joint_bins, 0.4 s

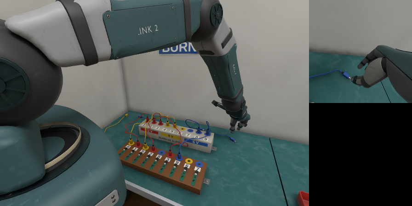R joints 7 73 71 -6 18, 764 -64 82, 12 17 -98, 93 -36 6, 14, tips 15 26 124, 16 67 125, 6 43 74. Torso joints 798. Base. Camera 62 -236 508, 64 66 -39, 70 -71 -6

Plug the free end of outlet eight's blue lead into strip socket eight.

127 148 109 132 150 38 128 128 128 128 128 128 128 128 128 128 128 128 128
